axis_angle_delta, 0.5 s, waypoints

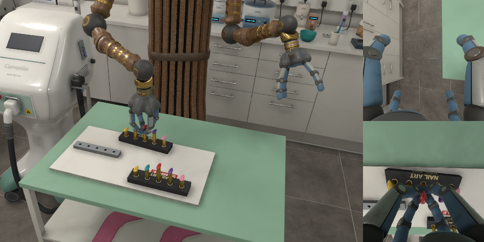R 601 -213 885, 0 0 -100, 91 41 0, 9, tips 0 -14 178, 13 0 178, 0 14 178, -15 0 178. L 624 440 1079, 54 19 -82, 31 -95 -2, 195, tips 0 110 179, 110 0 179, 0 -110 179, -110 0 179. Base. Camera 1797 -212 1721, -83 11 -55, 10 99 4

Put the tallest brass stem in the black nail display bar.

right position: 0.0 0.0 -0.2; gripper: 1.5; thumb: 0.0 -0.3 0.1; index: 0.4 0.0 0.0; middle: 0.0 0.3 0.1; ring: -0.3 0.0 0.0
left position: 0.0 0.0 0.0; middle: 0.0 0.0 0.0
base: 0.0 0.0 0.0
